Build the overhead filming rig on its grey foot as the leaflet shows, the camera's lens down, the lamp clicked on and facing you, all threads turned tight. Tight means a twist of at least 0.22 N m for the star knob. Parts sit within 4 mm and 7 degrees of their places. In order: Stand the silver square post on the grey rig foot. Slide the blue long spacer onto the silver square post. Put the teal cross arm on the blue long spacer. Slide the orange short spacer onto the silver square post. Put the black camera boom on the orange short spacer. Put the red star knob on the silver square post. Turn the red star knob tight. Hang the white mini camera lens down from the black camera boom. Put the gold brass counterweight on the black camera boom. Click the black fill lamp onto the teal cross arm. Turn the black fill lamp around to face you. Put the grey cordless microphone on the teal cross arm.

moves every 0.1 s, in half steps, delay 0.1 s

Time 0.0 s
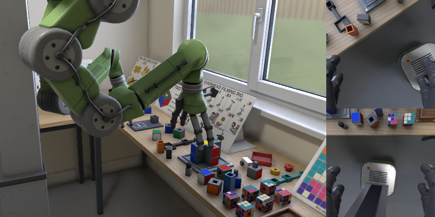C518 R521597482505598518552513415126t518426647i518574647m482574647r482426647e460563429 L466616572529595505491508401126t518574647i518426647m482426647r482574647e414577503

hold
B501498502
B502492506
B505483512
R503500495 L503498495 B508474519
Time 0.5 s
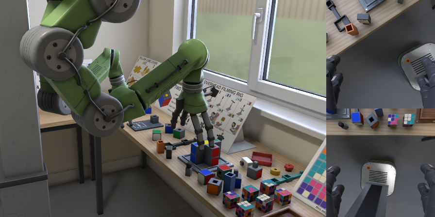C518 R522597482505598518553512416126t518426647i518574647m482574647r482426647e461563428 L466616571529595505492508401126t518574647i518426647m482426647r482574647e415577502

B510465525
B512458530
B515452534
B517447539
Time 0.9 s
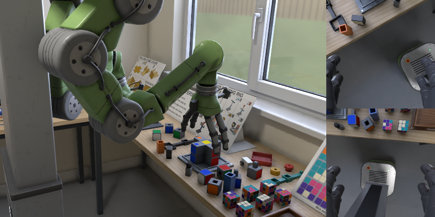C518 R532597476503598518559513420126t518426647i518574647m482574647r482426647e473563420 L469615561529595508500508400126t518574647i518426647m482426647r482574647e422577490

B518443542
B519440545
B520437546
B521436547
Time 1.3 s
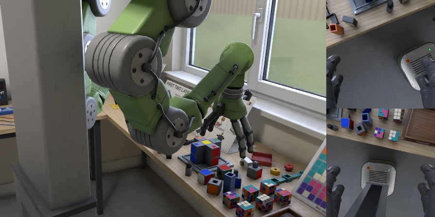C518 R548597471501598518569513429126t518426647i518574647m482574647r482426647e496563408 L475616547528595511513508401126t518574647i518426647m482426647r482574647e437577471

B521436546
B520438545
B519441543
B517445541
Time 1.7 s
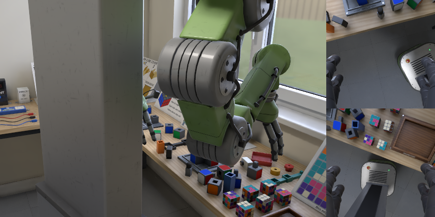C518 R567597467498598519578513439126t518426647i518574647m482574647r482426647e524563397 L484615532526595515526508404126t518574647i518426647m482426647r482574647e457577452

B516450537
B514455533
B512462528
B509470522
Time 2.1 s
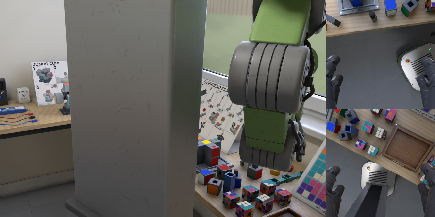C518 R582597466496598518584513447126t518426647i518574647m482574647r482426647e548563392 L492615523524596518536508407126t518574647i518426647m482426647r482574647e475577439

B506478516
B503486510
hold
hold
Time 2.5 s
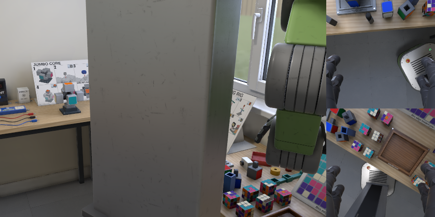C518 R588597466495598518586513451126t518426647i518574647m482574647r482426647e559563390 L496615519523596519540508409126t518574647i518426647m482426647r482574647e483577434

hold
hold
hold
hold
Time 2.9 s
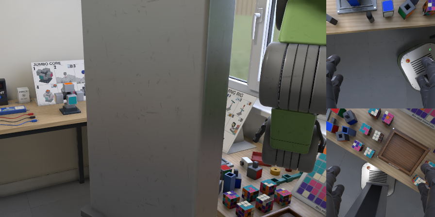C518 R586597466496598518586513451126t518426647i518574647m482574647r482426647e559563390 L495616519523595519540508409126t518574647i518426647m482426647r482574647e483577433

hold
hold
hold
hold
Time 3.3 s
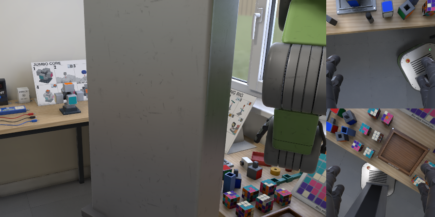C518 R587597466496598518586513451126t518426647i518574647m482574647r482426647e559563390 L496615519523596519540508409126t518574647i518426647m482426647r482574647e483577433

hold
R500506500e500506500 L500506500e500506500
R500518498e500518500 L500518498e500518500
R500530498e500532500 L500530498e500532500
